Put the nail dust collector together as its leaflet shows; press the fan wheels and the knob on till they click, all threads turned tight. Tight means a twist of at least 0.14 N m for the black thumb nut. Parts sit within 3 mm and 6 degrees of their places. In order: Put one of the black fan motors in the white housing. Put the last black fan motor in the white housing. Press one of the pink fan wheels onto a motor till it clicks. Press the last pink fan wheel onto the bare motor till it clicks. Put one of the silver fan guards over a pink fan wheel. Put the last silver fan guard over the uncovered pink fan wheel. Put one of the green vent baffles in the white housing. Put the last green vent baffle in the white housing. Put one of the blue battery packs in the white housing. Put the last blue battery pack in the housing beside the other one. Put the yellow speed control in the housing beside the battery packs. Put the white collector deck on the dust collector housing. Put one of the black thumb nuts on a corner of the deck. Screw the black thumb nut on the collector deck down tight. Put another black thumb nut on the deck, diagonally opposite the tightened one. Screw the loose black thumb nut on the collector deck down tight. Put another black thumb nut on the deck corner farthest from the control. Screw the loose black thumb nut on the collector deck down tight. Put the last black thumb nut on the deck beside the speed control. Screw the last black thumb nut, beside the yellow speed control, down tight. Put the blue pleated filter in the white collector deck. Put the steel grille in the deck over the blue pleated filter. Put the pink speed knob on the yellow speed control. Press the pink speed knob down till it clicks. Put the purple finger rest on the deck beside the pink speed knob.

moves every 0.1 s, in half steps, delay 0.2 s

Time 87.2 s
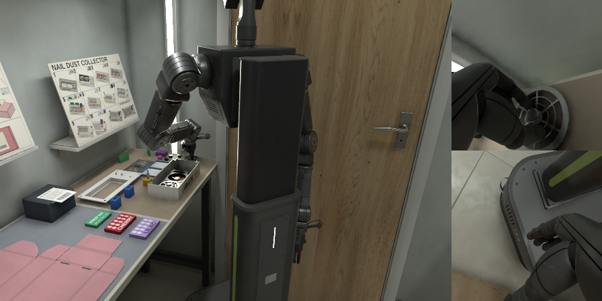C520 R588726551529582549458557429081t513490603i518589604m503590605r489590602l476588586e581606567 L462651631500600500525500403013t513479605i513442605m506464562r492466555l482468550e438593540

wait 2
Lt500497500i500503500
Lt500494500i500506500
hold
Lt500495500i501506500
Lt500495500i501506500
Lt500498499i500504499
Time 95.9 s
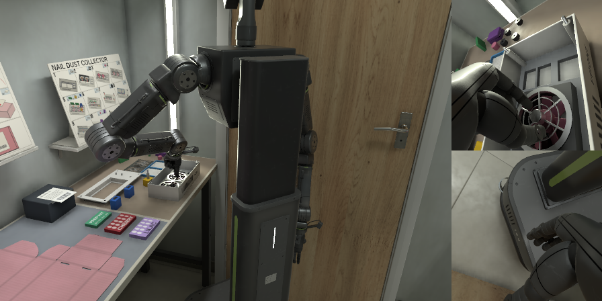C520 R588726551529582549458557429081t513490603i518589604m503590605r489590602l476588586e581606567 L453641567499600499531499405013t513479605i513442606m505464562r491466555l482467550e412581488

L448468600497500512500e493506579
L441488613497500514500
L440500617497500514500
L440506617497500514500
L439506619497500514500
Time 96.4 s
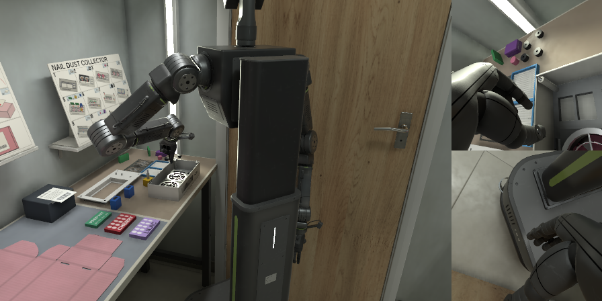C520 R588726551529582549458557429081t513490603i518589604m503590605r489590602l476588586e581606567 L443633585491600496531499405013t513479605i513443606m505464562r491466555l482467550e411582504

L439506619499500514500
L439508619499500514500e519496598
L438508616499500514500
L438508616499500514500
L438508616498500516500
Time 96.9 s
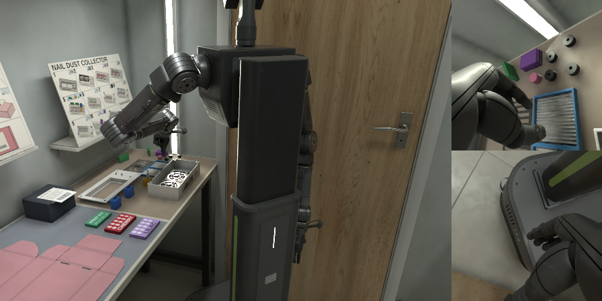C520 R588726551529582549458557429081t513490603i518589604m503590605r489590602l476588586e581606567 L430635610482598493531498405013t513479605i513443606m505464562r491466555l482467550e415583524

L440508617498500516500
L441508613498500516500
L444508608499500514500
L452508593499500512500
L461506573500500510500
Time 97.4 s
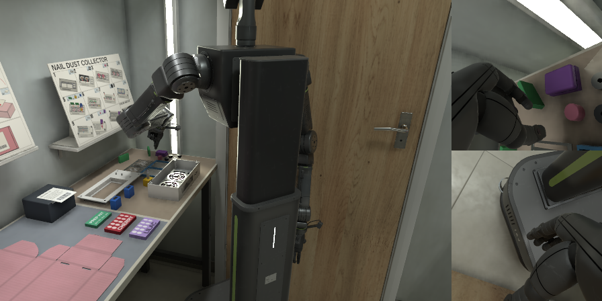C520 R588726551529582549458557429081t513490603i518589604m503590605r489590602l476588586e581606567 L416637634473596489531498405013t513479605i513443606m505464562r491466555l482467550e424579546

L475502543
L487500519
hold
hold
hold
